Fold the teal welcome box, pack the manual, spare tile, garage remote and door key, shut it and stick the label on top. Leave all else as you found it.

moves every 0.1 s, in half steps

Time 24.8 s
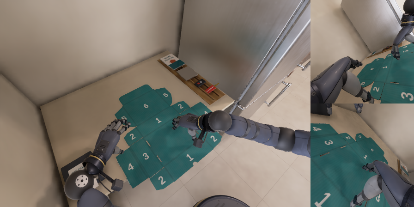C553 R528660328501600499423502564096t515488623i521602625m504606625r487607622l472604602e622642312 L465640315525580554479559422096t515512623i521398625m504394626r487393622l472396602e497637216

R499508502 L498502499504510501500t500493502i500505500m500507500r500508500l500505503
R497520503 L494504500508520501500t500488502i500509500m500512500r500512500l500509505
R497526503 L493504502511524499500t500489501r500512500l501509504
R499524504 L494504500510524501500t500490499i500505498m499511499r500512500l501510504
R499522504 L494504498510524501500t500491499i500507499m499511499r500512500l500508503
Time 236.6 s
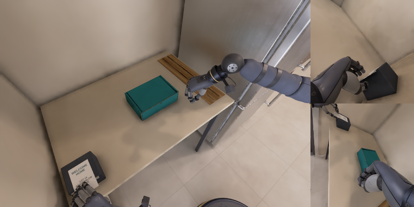C553 R539636358500600500400500509000t514543624i521551625m504549625r488551622l473553610e635596326 L436650271428547551539588473026t515473624i521432626m504433625r487432622l473430609e517620176

Rt501502499i500497499m500499500 Lt500495500i500506500m500505500r500506500l500505500
Ri500497499
Lt500495500i500506500m500505500r500506499l500506500
Lt500496500i500506500m500505500r500506499l500506500
Lt500496500i500506500m500505500r500506500l500506500
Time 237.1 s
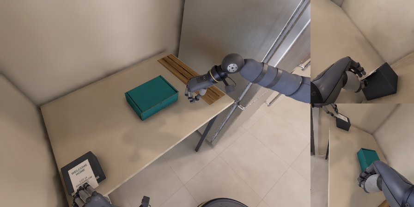C553 R539636358500600500400500509000t515541624i521551626m504549625r488551622l473553610e635596326 L436650271428547551539588473012t515467624i521441626m504440625r487441621l472438610e517620176

Lt500496500i500507500m500505500l500506500
Lt500495500i500507500m500505500r500505500l500506500
Lt500495500i500506500m500505500r500506500l500506500
Lt500495500m500505500
Lt500496498i500506498m500501499r500507500l500506500
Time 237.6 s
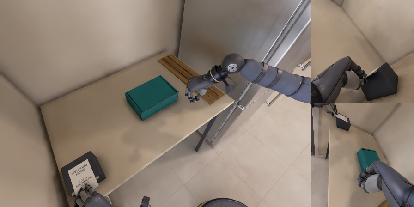C553 R539636358500600500400500509000t515541624i521551626m504549625r488551622l473553610e635596326 L436650271428547551539588473001t515463625i521447626m504447626r487448622l472447610e517620176

Lt501491496i500507497m500501498
Lt501488496i500508497m500503498r501502499
Lt501487496i499508497m500504499r501503499
L502504501498500499500t501486496
L503502497
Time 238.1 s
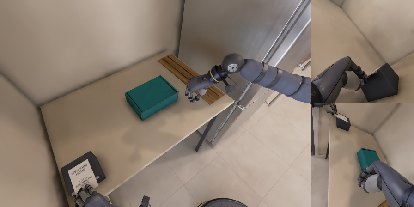C553 R539636358500600500400500509000t515541624i521551626m504549625r488551622l473553610e635596326 L436649271427546550538589473000t515462624i521450625m504449625r487450623l472451610e517620176

L506496494t502484495i499509497r501505498
L511486487
L515476480t502482493i499509496m501504498r501506497
L519468475t502482493i499511496e512494464
L519466475t502482493i499513495m501504498
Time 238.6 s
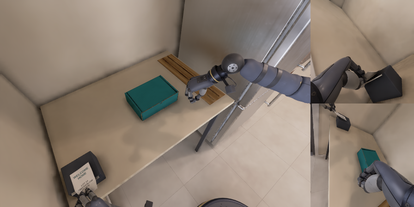C553 R539636358500600500400500509000t515541624i521551626m504549625r488551622l473553610e635596326 L439645267428547550539588473000t515459624i521449626m504449625r487454621l472451610e520619170

L517464474
L519462473t502482492i499514494m500506496
L522458471t502480492
L525454468
L526444466
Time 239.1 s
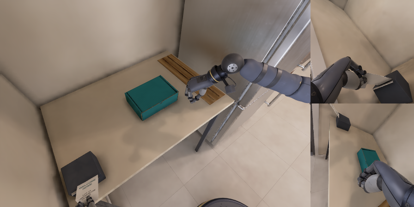C553 R539636358500600500400500509000t515541624i521551626m504549625r488551622l473553610e635596326 L445633259428547550539588473000t516460624i526452625m504448625r488456620l472451610e526617159

L524428466i494510495m501508496e521482454
L518438476
L509468490
hold
Lt504481492
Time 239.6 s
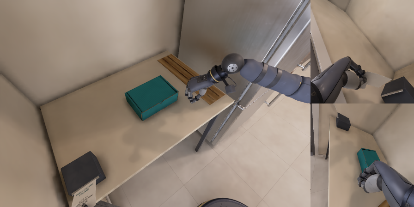C553 R539636358500600500400500509000t515541624i521551626m504549625r488551622l473553610e635596326 L448623254428547550539588473000t515459624i522450625m505448625r488456620l472451610e529615152

L498500499
B503500500
B513500500
B526500500
B539500500
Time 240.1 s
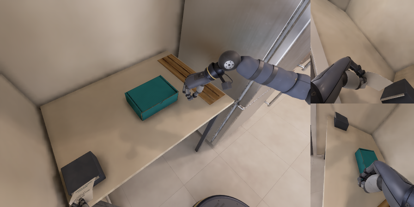C553 R536635361500600500400500509000t515541624i521551626m504549625r488551622l473553610e632596330 L446622258427547550538588473000t515459624i522450625m505448625r488456620l472451610e526615157

B549500500
Lt505481492m500509496 B557500500
B561500500
B562500500
B559500500
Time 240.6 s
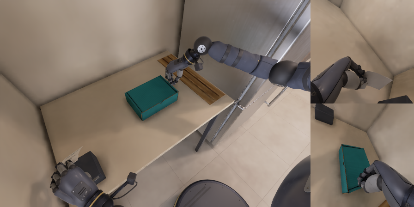C553 R516636389500600500400500509000t515541624i521551626m504549625r488551622l473553610e614596355 L426623286427547550539588473000t516459624i522450625m505449625r488456620l472451610e508615181

B554500500
B545500500
B533500500
B520500500
hold
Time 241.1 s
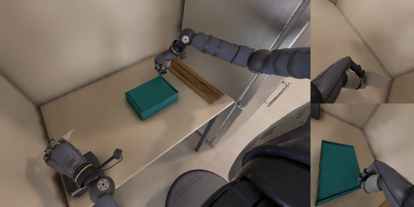C553 R505636405501600499400501509000t515541624i521551626m504549625r488551622l473553610e601596373 L415623302428548550539588473000t516459624i522450625m505449625r488456620l472451610e496615199

hold
Lm500509495
hold
hold
hold
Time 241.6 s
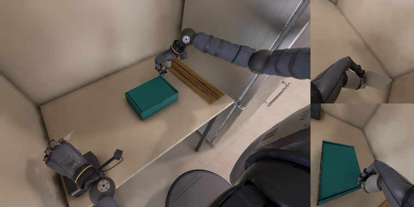C553 R506636404500600500400500509000t515541624i521551626m504549625r488551622l473553610e602596373 L415623301427547550539588473000t516459624i522450626m505449625r488456620l472451610e496615199

hold
hold
L531498535
L559498572
L570498588
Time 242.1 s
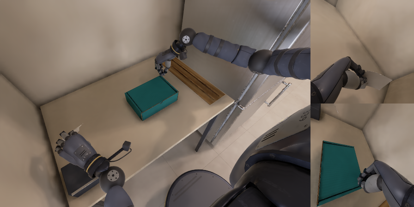C553 R506636404500600500400500509000t515541624i521551626m504549625r488551622l473553610e601596373 L423622310427547550539588473000t516459624i522450626m506449625r488456620l472451610e498618204

L571498586
L571496584
L569496584
L569498586500500500500t505481492i498512495m499510494
L569498586e526520574
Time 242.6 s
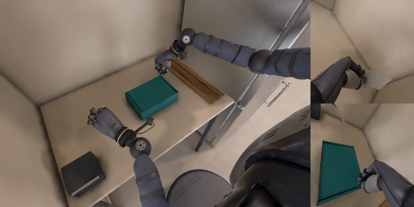C553 R506636404500600500400500509000t515541624i521551626m504549625r488551622l473553610e601596373 L442622333427547550539588473000t516459624i523449626m503450624r488456620l472451610e507627223

L571498586e499512567
L569498584i496514494m502508495e473504565
L568498583e463500568
L568498583e463496576
L569498584i501514495m501506497e471492581
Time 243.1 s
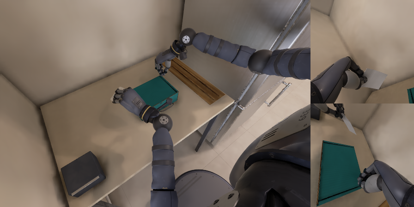C553 R506636404500600500400500509000t515541624i521551626m504549625r488551622l473553610e601596373 L461621356427547550538588473000t517459624i518448626m504452623r488456620l472451610e502628242

L573500581e500492582
L578506576e531496578
L583510569t501481492e547496574
L585510568e538488576
L583512567e516478579
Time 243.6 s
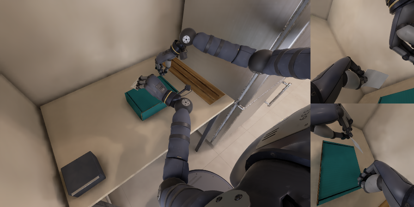C553 R506636404500600500400500509000t515541624i521551626m504549625r488551622l473553610e601596373 L481623374427547550539588473000t518459624i520449626m505451623r488456620l472451610e509626263

L570520557e499474573
L554532541e495476561
L532544519e489482539
L515554499e483488520
L509554484t500481492e482494509
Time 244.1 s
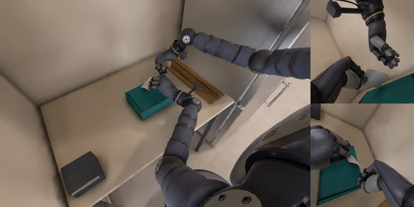C553 R506636404500600500400500509000t515541624i521551626m504549625r488551622l473553610e601596373 L494634382427547550538588473000t518459624i520449626m505451623r488456620l472451610e507621277

L511548478e487498502
L513542479e493500502
R494502498 L514540482e494498504
R467514485500498500500 L511532485t499481492e498498506
R440524472502496501500 L508524490e501498504
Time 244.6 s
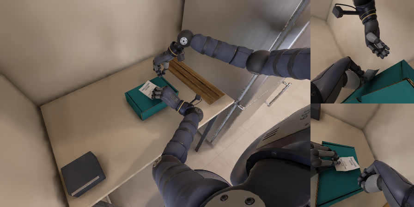C553 R501638402500600500400500508000t515541624i521551626m504549625r488551622l473553610e599596372 L497644377427547550538588473000t517459624i520449626m505451623r488456620l472451610e505620278

R451518476 L502512494e501500503
L499504497e501500503
R500500500
Lt498481492r501502499
hold
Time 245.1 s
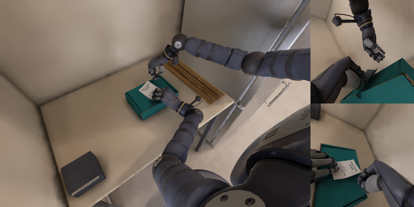C553 R497639400500600500400500507000t515541624i521551626m504549625r488551622l473553610e594596370 L497645377427547550538588473000t517459624i520449626m505451623r488455621l472451610e505620278

hold
R498500499
R498500499
hold
Lt497481492m500505497
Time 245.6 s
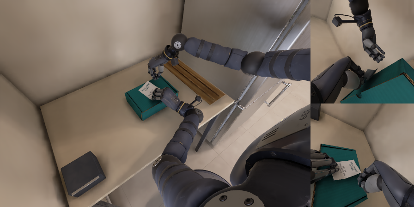C553 R497639400500600500400500507000t515541624i521551626m504549625r488551622l473553610e594596370 L497645377427547550539588473000t517459624i520449626m505451623r488455621l472451610e505620278

hold
hold
R464514474
R434526451500502500500
R439532455
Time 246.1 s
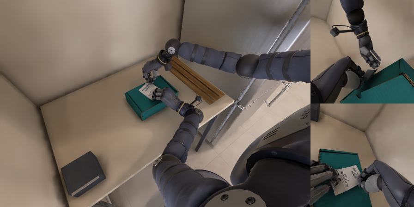C553 R488643394500600500400500508000t515541624i521551626m504549625r488551622l473552610e588597368 L497645377427547550539588473000t517460624i520449626m504451623r488455621l472451610e505620278

R464532476
R485534489 Lt496481492i500513495r501503498
R494532494
R503524490t501508497i499495498 Li499511496r500502499
R509520484t503521491i499488495m501496497 Li498508497r500501500
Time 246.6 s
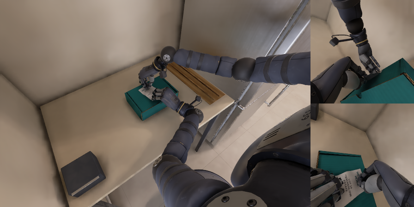C553 R485648391499600501400499508000t514542623i521550625m504549625r488551622l473552610e583599365 L497645376427547550538588473000t515461625i522451625m504450624r488456620l472451610e505620278

Rt505532484i498482492m501493496
Ri498483492
R506518496
hold
Lt499484494i498506498m501505498
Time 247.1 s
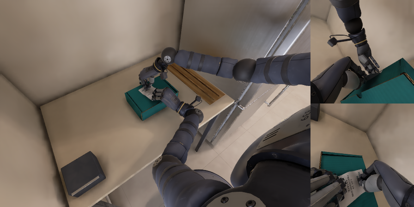C553 R485648390499600501400499508000t513545623i521549625m504549625r488551622l473552610e584600364 L497645376427547550538588473000t515461625i522451625m504450624r488455620l472451610e505620278

Lt499495498i499502499m500502499
L497498501t500501500i500499500m500499500r500499500l500499500e487498502
L495496503496502492500t500502500i501498501m500498500r500497500l500497500e478496503
Rt505524487i499486493m500493497 L495494503492500487500t500502500i501495502m500496500r500496500l500496500
Rt504516492i500490496m500496498 L495494503489500484500t500503499i501493501m500495500r500495500l500495500
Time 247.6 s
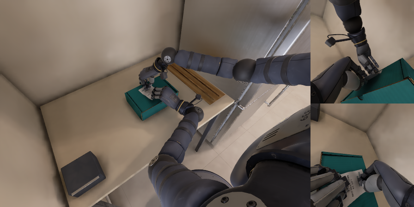C553 R485648390499600501400499508000t513545623i520549625m504549625r488551622l473552610e584600364 L497645376430552549542586470000t515464625i522450626m504448624r488453620l472449610e502619278

R506518500499500497500t503508496i501496498m499499499 L497496503487500481500t499509499i500487501m500490501r500488501l499486500e485498495
Rt502499499i502500500m499501501 L499494504486500479500t499510499i499487500r500490500l500488500
Rt501498500i500502501m499502501 L499494504484500478500t499509499i499492499m500494501r500491501
L502494501484500478500m500497501r499493501l500497500
Rt500501499 L504494499487500481500t499504500
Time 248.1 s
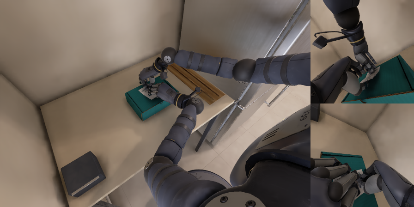C553 R485648390499600500400499508000t513541623i522548625m503549624r488551622l473552610e585600364 L496644377441570540557571460022t515473624i521436625m504438625r488439621l472435610e499619277

Rt501507498i500500499m500501501 L505496497494500487500
Rt503519492i499493496m501497499 L508498494t499502501r500499500
Rt505530485i498487493m501494497 L512498489
Rt505529485m501494497 L514498482500502500500t500497500
Rt506526486i498486493 L514500475499508502500t500494500
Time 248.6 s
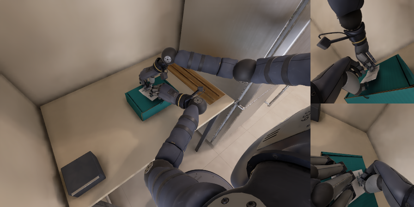C553 R485648390499600500400499508000t511546621i519549624m503549624r488551622l473552610e584600364 L499643374445574539561567458023t515475624i521436625m504437625r488436622l472435610e499620275

Ri501485493 L518502472503516505500
L518502470506522508500t500497500e465506459
Rt507526487i499484492m502492496 L518500470506524508500e461502460
Rt506522489i500487494m501494497 L511500480503516503500
Rt504514493i501491496m500496498
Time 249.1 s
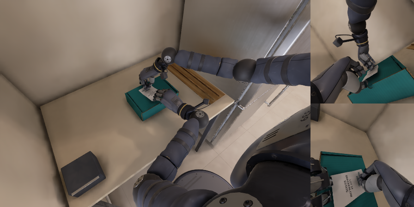C553 R485648390499600501400499508000t512547621i521548624m504550624r488551622l473552610e585600364 L503643367449570550549572451018t515470624i521436625m504437625r488436622l472435610e492622265

Rt502505497i501496499m499499500
Rt502496500i501501501m500501501
Rt501496501i500503502m500502502
Rt501498500
L497502503
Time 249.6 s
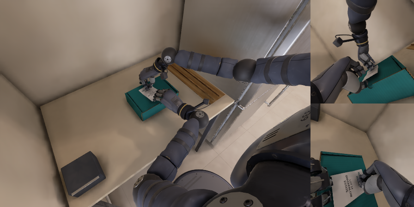C553 R485648390499600501400499508000t513543622i522547625m503549624r488551622l473552610e585600364 L503643367449570550549572451018t515470624i521436625m504437625r488436622l472435610e492622265

Rt500499500i501504501m499502502 L496502505
hold
hold
hold
R517516487 L487494470504504506500t500505500i500496500m500495500r500495500l500495500
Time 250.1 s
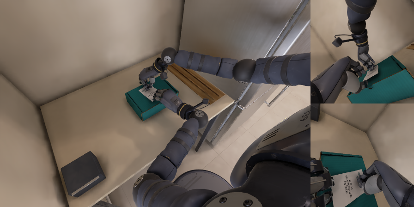C553 R485648390499600501400499508000t512542622i522547625m503549624r488551622l473552610e584600364 L503643367449569551549572451019t515470624i521436625m504437625r488436622l472434610e492621265

R526516473 L471488440510506509500t500513500i500487500m500487500r500490500l500487500
R531516464 L462486424511508510500m500488500r500490500
R532514460 L464486425511508510500t500508500m500492500r500491500l500492499e443484431
R533514462t501505498i501501500m500501501 L465486427511508512500e444478433
R533516462t503517493i499494497m501497499 L467488434511506510500e453478436
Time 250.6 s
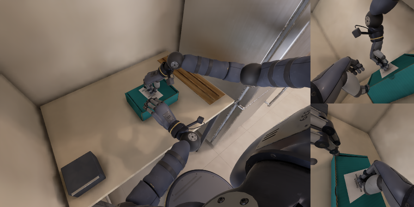C553 R492648381499600501400499508000t512543621i523547624m503550624r488551622l473552610e593605363 L493638348447558562538581456045t515483624i521423625m504423625r487423622l472421609e478619248

R533514464t505528486i498488494m501493497 L480492460506504506500
R528510465i498489494m501493497 L492498487
R520510477i500489494
Rt509525487
Rt508522489i502491495 L499500502
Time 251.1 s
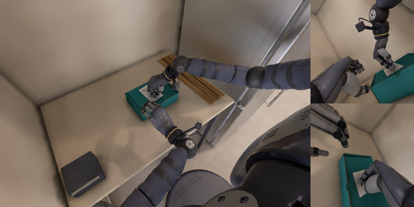C553 R496648376499600501400499508000t509547620i518545623m501551625r488551622l473552610e598607362 L491638344447556563536583457045t515483624i521423625m504423625r487423622l472421609e474617242

Rt506513494i504496498m502495498
Rt505505498i504500501m502497500
Rt503496501i504505502m501500501
Rt501495501i501505502
L501500498
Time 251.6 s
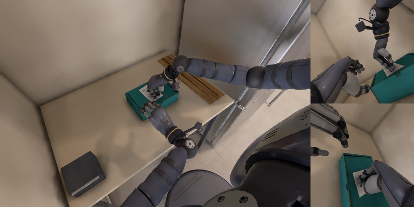C553 R496648376499600501400499508000t512545621i522546624m502551625r488551622l473552610e598607362 L491637344446556563536583457045t515483624i521423625m504423625r487423622l472421609e474617242

Rt501497501
hold
hold
R505480497
R505454497t500499500
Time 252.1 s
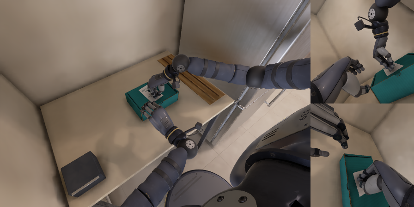C553 R496646375500600500400500508000t512543621i523550626m502551626r488551622l473552610e599607362 L491638344446556563536583457045t515483624i521423625m504423625r487423622l472421609e474617242

R499456502
Rt501511496i499493498m501496498 L502500501
Rt502522490i498487495m501493497
Rt503524488i496486493m501493496
Rt502512494i497495497m501495497
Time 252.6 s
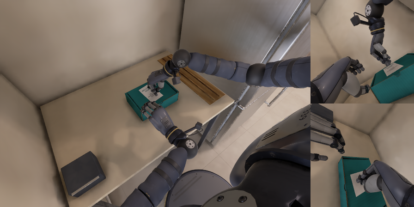C553 R496642375500600500400500508000t513553618i523543623m502551625r488551622l473552610e598605364 L492638344446556563536583457045t515483624i521423625m504423625r487423622l472421609e474617242

Rt500499501i499502501m501497499
R489500515t499490504i501506503m501499500
R464502545t498490504m501499500
R446504569t498491503
R438506572i501503501m501499499
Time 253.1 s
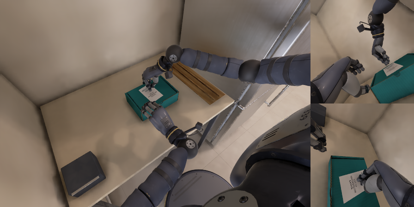C553 R490642384500600500400500508000t513550619i523548625m503551626r488551622l473552610e591602365 L492637344446556563536583457045t515483624i521423625m504423625r487423622l472421609e474617242

R451514560
R471524539t497492502
R487530519i501503501
R496530507i502503501
R499524502t496491502i502504501 L500500500
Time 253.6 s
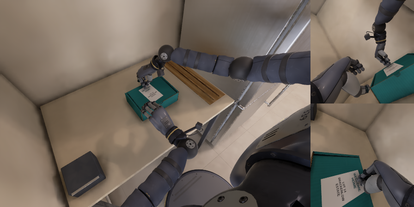C553 R482648393499600500400499508000t514549618i524547625m503549624r488551622l473552610e580598364 L492637344446556563536583457045t515483624i521423625m504423625r487423622l472421609e474617242

R502518501
R506518496
R511516491t495492502i502505502
R516516484i503506502
R519516481
